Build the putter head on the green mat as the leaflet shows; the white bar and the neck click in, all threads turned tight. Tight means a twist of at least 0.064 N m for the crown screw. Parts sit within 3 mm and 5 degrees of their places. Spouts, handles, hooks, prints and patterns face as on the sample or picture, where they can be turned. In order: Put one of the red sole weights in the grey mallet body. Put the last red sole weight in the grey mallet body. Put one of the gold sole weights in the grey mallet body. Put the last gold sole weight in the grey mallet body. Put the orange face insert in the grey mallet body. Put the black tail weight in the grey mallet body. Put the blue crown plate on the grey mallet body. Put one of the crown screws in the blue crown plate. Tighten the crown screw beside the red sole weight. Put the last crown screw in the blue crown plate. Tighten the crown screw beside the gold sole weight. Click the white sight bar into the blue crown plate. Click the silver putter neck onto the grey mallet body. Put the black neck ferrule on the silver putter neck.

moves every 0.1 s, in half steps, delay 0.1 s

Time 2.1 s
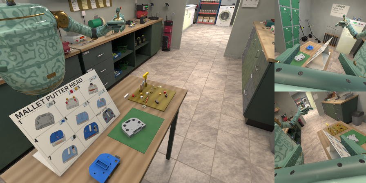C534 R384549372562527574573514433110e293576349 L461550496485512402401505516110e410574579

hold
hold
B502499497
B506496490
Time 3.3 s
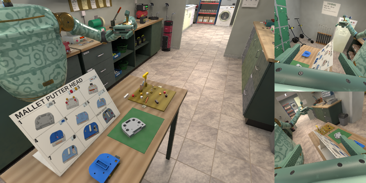C534 R374549346575527560559514420110e281576342 L473550452466512407406505535110e437574548

B530480452
B528481455
B526484459
B522486465
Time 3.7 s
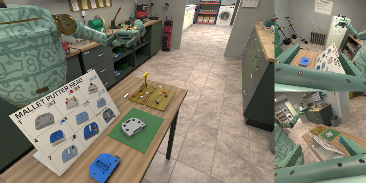C534 R363549329583527549547514413110e270576337 L476550420453512412412505547110e454574519

B517489473
B512492481
B507496489
hold
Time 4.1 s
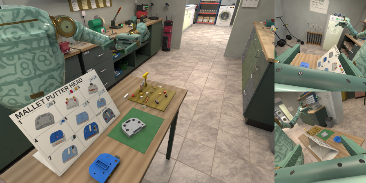C534 R356549320586527543540514410110e264576336 L476550403447512416416505554110e462574501

hold
hold
hold
hold
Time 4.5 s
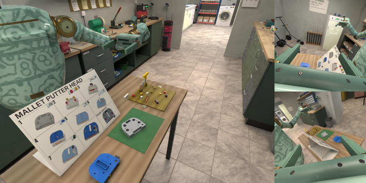C534 R356549320586527543540514410110e263576336 L476550403447512416416505554110e463574500

hold
hold
L501508508508498503460
L503518515520496507460
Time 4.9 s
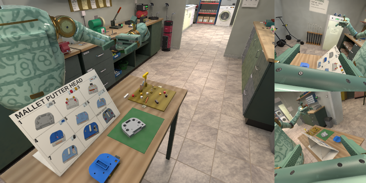C534 R356549320586527543540514410110e263576336 L476550404447513416416503554092e462574500

L507532528534492511460
L510546540548488516460
L511556548557484521500
L511560551560478520500
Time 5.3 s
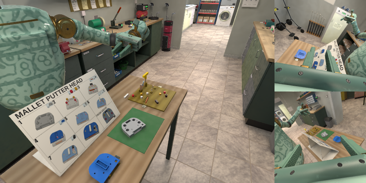C534 R356549320586527543540514410110e263576335 L478558410451530418413482546030e461569506

L513560552560474520500
L514560554558470519500
L514560554558466516500
L514562554555462514500
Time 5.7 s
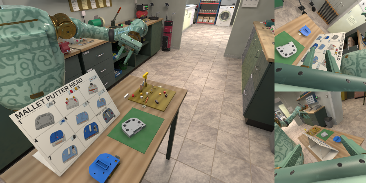C534 R356549320586527543540514410110e263576336 L481571421460556428412455513030e458562513

L516562555554460511500
L518562556553456510500
L516562555550452508500
L515562557546450505500
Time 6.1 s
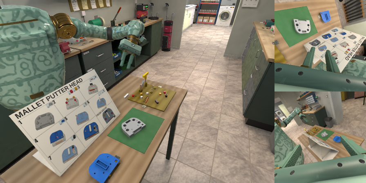C534 R356549320586527543540514410110e263576336 L485586433477580445421451462030e453561519

L516562558544448501500
L518564556543446500500
L516564558540444497500
L516564558538444493500
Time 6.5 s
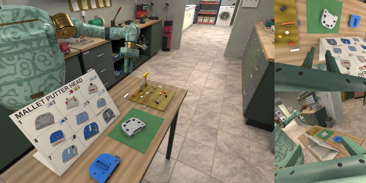C534 R356549320586527543540514410110e263576335 L488598444491593463441465427030e450561521

L516564558534442488500
L518564556531442486500
L516560555528442483500
L514554551523448483500
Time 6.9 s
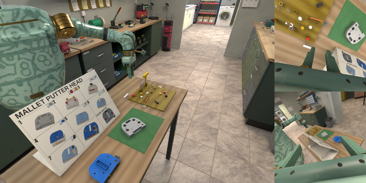C534 R356549320586527543540514410110e263576335 L492613457512599489482491402030e445563524

L511540538517460485500
L507526523508476489500
L503512510504488495500
L500502503501496498500
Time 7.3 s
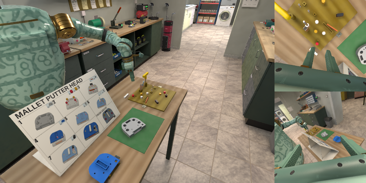C534 R356549320586527543540514410110e263576335 L493619463521598500501499400030e444564525

hold
hold
L499508502
L499522504e491516498
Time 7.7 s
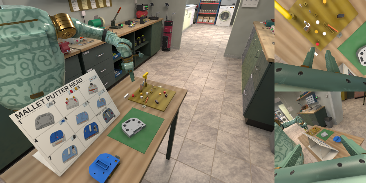C534 R356549320586527543540514410110e263576335 L494619463521598500502500400030e444564525

L500552507
L500580507e490522497
L497596508500500497500e494518495
L498594506e499514494
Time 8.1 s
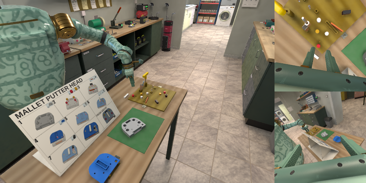C534 R356549320586527543540514410110e263576336 L494632464521598500502500400030e442568524

L499572504e505506494
L499546502e505504494
L499522502
hold
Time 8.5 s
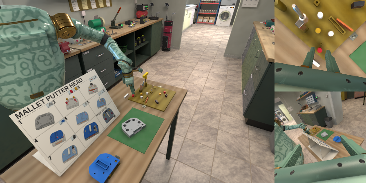C534 R356549320586527543540514410110e263575336 L493646465522598500502500400030e443570522

hold
hold
L498512499
L500524497e505504496
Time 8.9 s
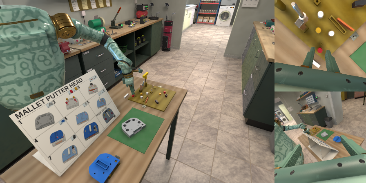C534 R356549320586527543540514410110e263575336 L493647465522598500502500400030e442570522

L501524498e512498494
L500518500e508498496
L499510502e503498500
Le500500500
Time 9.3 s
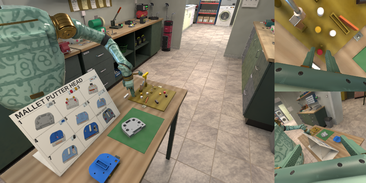C534 R356549320586527543540514410110e263576335 L493651465522598500503500400030e444571521

L500500500
L501500498498500499482
L500500500
hold
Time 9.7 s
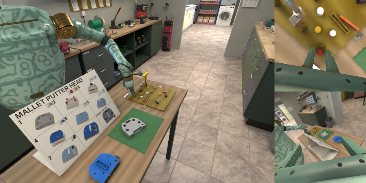C534 R356549320586527543540514410110e263576335 L494652465522597500503499400015e444571521

hold
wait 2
L500486500
L501472496502502501500
L502464474500516503500
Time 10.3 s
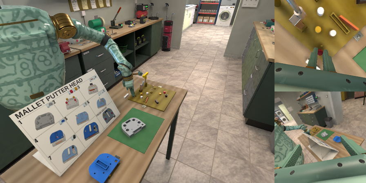C534 R356549320586527543540514410110e263576335 L494651465522597499503499400015e444571522

L507462448502532504500
L509470426502542504500
L511478416501548506500
L511482413499550504500
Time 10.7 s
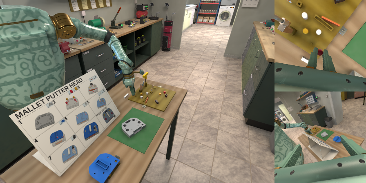C534 R356549320586527543540514410110e263576335 L494644455520598497483501401015e452565518

L511484416499550504500
L510488414498552503500
L508490413498552503500
L508494413499550502500
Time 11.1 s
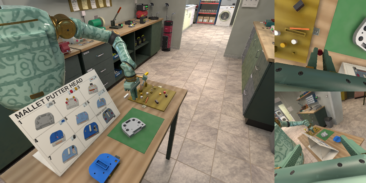C534 R356549320586527543540514410110e263576335 L497640438515598491449500414015e462567507

L511496413498550499500
L511498413496550499500
L510500414496552499500
L509502416497550498500
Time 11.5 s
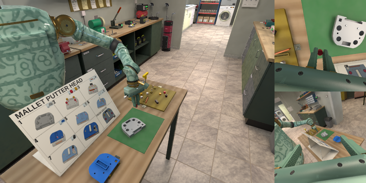C534 R356549320586527543540514410110e263576335 L499639420511598486421500438015e466575493

L510504417495550496500
L510510424495544496500
L506518439495536496500
L502524464497522498500
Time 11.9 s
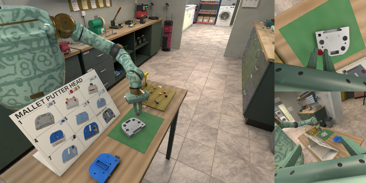C534 R356549320586527543540514410110e263576335 L502641402506598481405500470015e469579479

L500524487
L500516500
hold
hold
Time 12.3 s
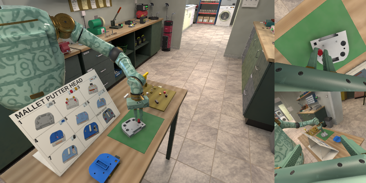C534 R356549320586527543540514410110e263576335 L502645398505598479402501479015e468582474

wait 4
L500498500
hold
hold
hold
L500504503
L502508504497500500500
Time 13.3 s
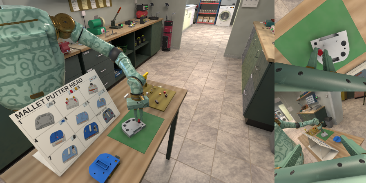C534 R356549320586527543540514410110e263576335 L502645398505598479402501479015e468582474

L503510502
L503508502
L502508501
L499506502
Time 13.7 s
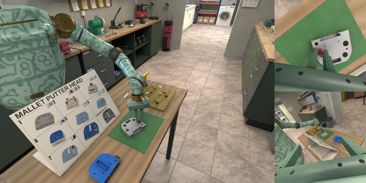C534 R356549320586527543540514410110e263576335 L503648398505597478402500479015e467582474

L499508502
L500510500
Le492510497
hold
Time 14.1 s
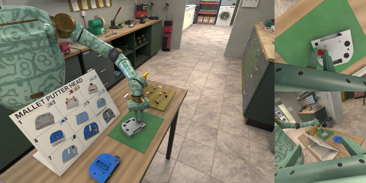C534 R356549320586527543540514410110e263576335 L503649398505597478402500479015e467583474

hold
hold
L499498502500500500510
L500498500500500500509
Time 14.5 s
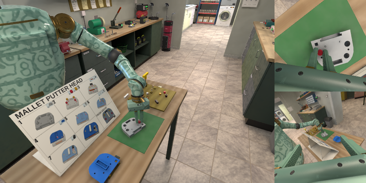C534 R356549320586527543540514410110e263576336 L503649398505597478402500479018e466584473

L500500500
hold
hold
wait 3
L499484502
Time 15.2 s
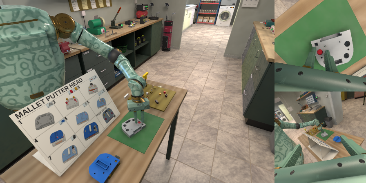C534 R356549320586527543540514410110e263576336 L503649398505597478402500479024e466584473

L504470505500496500506
L519462527500486500500
L534466554501476498500
L545474572502468497500
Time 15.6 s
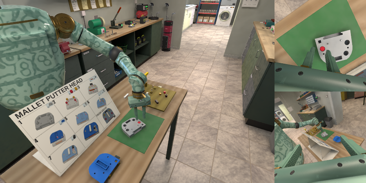C534 R356549320586527543540514410110e263576336 L506643402507597478404501473030e467582476

L549482580501464498500
L553486583501464498500
L553488583501464496500
L553490583501464496500
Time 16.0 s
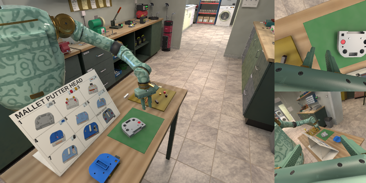C534 R356549320586527543540514410110e263576336 L516640419514597482414502449030e468576487

L551492582498464496500
L551494582498464496500e491486536
L553496583498462496500
L553498583496462495500
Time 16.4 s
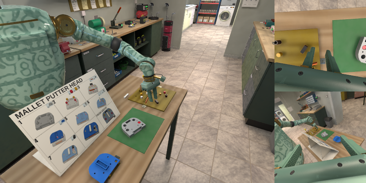C534 R356549320586527543540514410110e263576336 L527638436521597485431504428030e467572495

L553502583498464493500
L551504584498464493500
L551506582495464494500
L551506582495464494500
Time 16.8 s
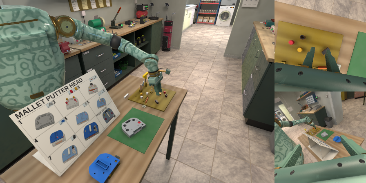C534 R356549320586527543540514410110e263576335 L538639454528595489453503412030e465569500

L551508582495466494500
L549512578493466492500
L544518568495470494500e495522486
L526524542496480495500
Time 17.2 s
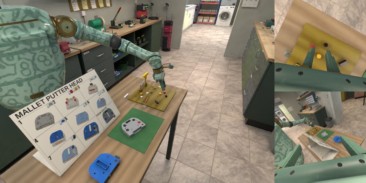C534 R356549320586527543540514410110e263576335 L548641470535593491476500403030e464570501

L511528516
L502520501
L498508499
hold
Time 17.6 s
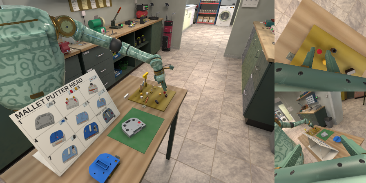C534 R356549320586527543540514410110e263576335 L551645474537593492482499402030e464574498

hold
L503510500
L503522500
L501526498
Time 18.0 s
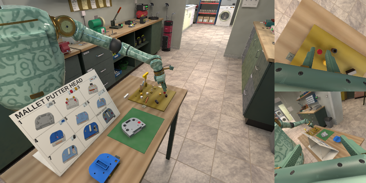C534 R356549320586527543540514410110e263576335 L551647474537593493482499402030e464575498

L500520500
L500510500
hold
hold
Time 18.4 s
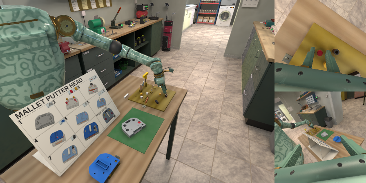C534 R356549320586527543540514410110e263576335 L551650474537593492482499402030e464577495

L499500502500500500482
hold
hold
hold
